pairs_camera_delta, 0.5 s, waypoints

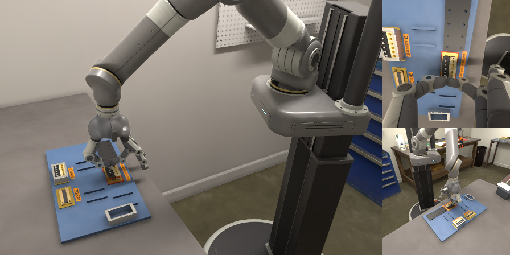R -240 111 1033, -8 86 50, 90 -15 40, 0, tips 0 -12 158, 30 105 172, 0 9 160, -30 95 176. Base. Camera 1566, 4 -86 -51

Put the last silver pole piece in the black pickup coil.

position x=+2 y=+14 z=-7 rotation rx=-0.5 ry=+0.0 rz=+0.1 thumb thumb_x=+0 thumb_y=+12 thumb_z=-8 index index_x=+0 index_y=+3 index_z=-2 middle middle_x=+0 middle_y=-18 middle_z=-12 ring ring_x=+0 ring_y=+0 ring_z=+0 | base forward=+0 left=+0 turn_left=+0.0
